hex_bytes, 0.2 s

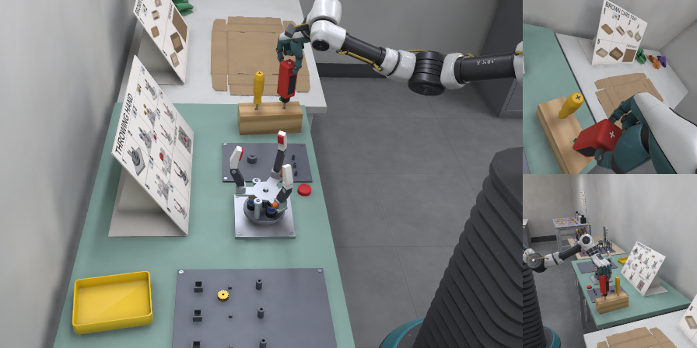R 123 795 1385, 1 100 1, -62 0 79, 27, tips 15 19 124, 15 76 125, 6 45 62, -10 42 56, -22 42 51. Base. Camera 1013, 4 66 75, 100 -6 0

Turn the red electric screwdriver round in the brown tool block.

7F17FF7008008008008BC80076D8018028818018007F385B8077EC8458087D9828800800800
